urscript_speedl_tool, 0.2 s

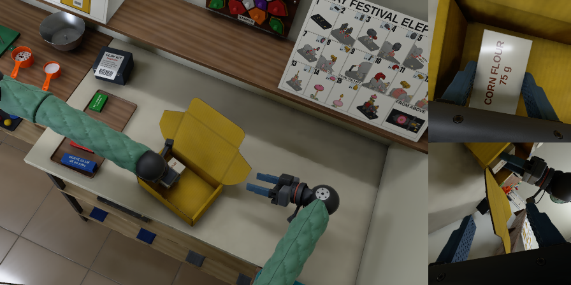R 212 1113 446, -85 36 39, -53 -52 -67, 66. L -57 1238 521, 23 93 29, 79 0 -62, 58. Camera 1281, 7 89 46, 100 -8 0

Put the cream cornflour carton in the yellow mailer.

speedl(in_tool([0.000, 0.001, 0.000, 0.00, 0.00, 0.00]), a=5) # right
rq_move(102) # right
speedl(in_tool([-0.020, 0.001, 0.052, 0.00, 0.00, 0.00]), a=5) # left
rq_move(137) # left
